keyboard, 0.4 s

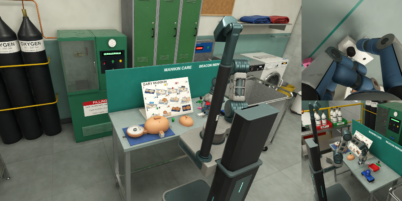R 485 801 1337, -23 97 -10, -89 -25 -38, 0, tips 0 20 129, 24 0 158, 0 -19 97, -25 0 158. Base. Camera 836, 2 47 88, 100 -5 0

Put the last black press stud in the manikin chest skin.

> f1 index -5 0 1 ring 6 0 0
